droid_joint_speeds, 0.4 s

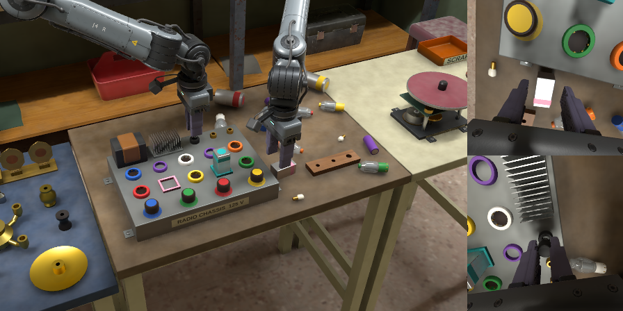R joints 1 31 -71 99 -28 -67 9, 140 -91 96, 0 0 -100, -100 0 0, 19. L joints -8 5 -34 80 2 -70 127, 289 70 67, 0 0 -100, -100 -8 0, 49. Torso joints 724. Base. Camera 1132 -442 880, -70 32 -64, 41 91 2

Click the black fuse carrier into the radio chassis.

[0.00, 0.00, 0.00, 0.00, 0.00, 0.00, 0.00, 1.00, 0.01, -0.03, 0.03, -0.03, 0.02, 0.00, 0.02, 0.48, 0.000, 0.000, 0.000, 0.000]
